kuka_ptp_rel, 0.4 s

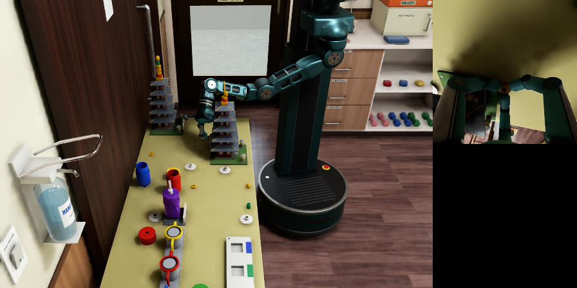R joints 92 59 49 39 -85 132, 148 -600 754, 13 5 -99, -79 60 -7, 17, tips 0 -17 135, 15 9 136, -15 8 135. Torso joints 445. Base. Camera 1679 -915 1808, -80 19 -57, 23 97 -1

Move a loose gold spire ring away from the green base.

PTP_REL {A1 -0.19, A2 6.60, A3 5.09, A4 -0.11, A5 -9.07, A6 7.40}
GRIP(2.7)
